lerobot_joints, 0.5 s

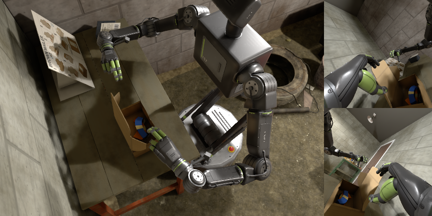R joints 27 45 -12 94 132 -67 -68, 468 -185 1028, 18 79 -58, 11 57 81, 70, tips 15 4 124, 24 89 125, 6 89 126, -10 40 66, -21 39 59. L joints 27 44 -12 98 130 -64 -65, 463 163 1039, 18 -80 -57, -12 56 -82, 70, tips 15 -4 125, 24 -89 125, 6 -89 125, -10 -40 66, -21 -39 59. Torso joints 395. Base. Camera 618 535 1995, -22 -44 -87, -87 49 -2
{"right_j1.pos": 27.4, "right_j2.pos": 45.2, "right_j3.pos": -11.5, "right_j4.pos": 94.1, "right_j5.pos": 131.8, "right_j6.pos": -67.3, "right_j7.pos": -68.1, "right_grip.pos": 73, "right_thumb_x.pos": 15.2, "right_thumb_y.pos": 4.3, "right_thumb_z.pos": 124.4, "right_index_x.pos": 24.0, "right_index_y.pos": 89.3, "right_index_z.pos": 125.4, "right_middle_x.pos": 6.0, "right_middle_y.pos": 89.2, "right_middle_z.pos": 125.7, "right_ring_x.pos": -9.9, "right_ring_y.pos": 40.4, "right_ring_z.pos": 65.7, "right_little_x.pos": -21.3, "right_little_y.pos": 39.3, "right_little_z.pos": 59.2, "left_j1.pos": 27.3, "left_j2.pos": 44.4, "left_j3.pos": -11.7, "left_j4.pos": 97.6, "left_j5.pos": 130.4, "left_j6.pos": -64.2, "left_j7.pos": -64.9, "left_grip.pos": 73, "left_thumb_x.pos": 15.2, "left_thumb_y.pos": -4.1, "left_thumb_z.pos": 124.9, "left_index_x.pos": 23.6, "left_index_y.pos": -89.2, "left_index_z.pos": 125.3, "left_middle_x.pos": 6.2, "left_middle_y.pos": -89.2, "left_middle_z.pos": 125.5, "left_ring_x.pos": -9.6, "left_ring_y.pos": -40.5, "left_ring_z.pos": 66.3, "left_little_x.pos": -21.2, "left_little_y.pos": -38.8, "left_little_z.pos": 59.3, "t1.pos": 395.0, "forward.pos": 0.0, "left.pos": 0.0, "turn_left.pos": 0.0}

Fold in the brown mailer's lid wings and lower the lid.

{"right_j1.pos": 27.7, "right_j2.pos": 45.0, "right_j3.pos": -11.7, "right_j4.pos": 93.9, "right_j5.pos": 131.7, "right_j6.pos": -67.2, "right_j7.pos": -68.1, "right_grip.pos": 72, "right_thumb_x.pos": 15.4, "right_thumb_y.pos": 4.8, "right_thumb_z.pos": 124.5, "right_index_x.pos": 24.0, "right_index_y.pos": 89.3, "right_index_z.pos": 125.4, "right_middle_x.pos": 5.9, "right_middle_y.pos": 88.8, "right_middle_z.pos": 125.2, "right_ring_x.pos": -10.0, "right_ring_y.pos": 40.4, "right_ring_z.pos": 65.3, "right_little_x.pos": -20.8, "right_little_y.pos": 39.4, "right_little_z.pos": 58.5, "left_j1.pos": 27.4, "left_j2.pos": 44.3, "left_j3.pos": -11.7, "left_j4.pos": 97.2, "left_j5.pos": 130.4, "left_j6.pos": -64.4, "left_j7.pos": -64.9, "left_grip.pos": 73, "left_thumb_x.pos": 15.2, "left_thumb_y.pos": -4.2, "left_thumb_z.pos": 124.9, "left_index_x.pos": 23.6, "left_index_y.pos": -89.4, "left_index_z.pos": 125.3, "left_middle_x.pos": 6.2, "left_middle_y.pos": -89.4, "left_middle_z.pos": 125.5, "left_ring_x.pos": -9.6, "left_ring_y.pos": -40.5, "left_ring_z.pos": 66.3, "left_little_x.pos": -21.0, "left_little_y.pos": -38.8, "left_little_z.pos": 59.3, "t1.pos": 395.0, "forward.pos": 0.5, "left.pos": 0.3, "turn_left.pos": 0.0}
